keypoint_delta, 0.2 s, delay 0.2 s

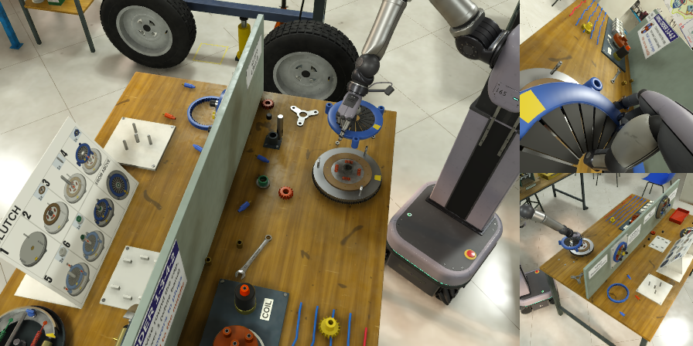R 266 1080 1045, -1 100 -6, -57 -5 -82, 29, tips 15 18 97, 12 82 105, 5 38 53, -9 37 47. Base. Camera 1244, 0 78 63, 100 0 0

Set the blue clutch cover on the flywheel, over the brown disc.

R488522504496499495528502511t500509495i502472501m500500500r500500500 B500500500
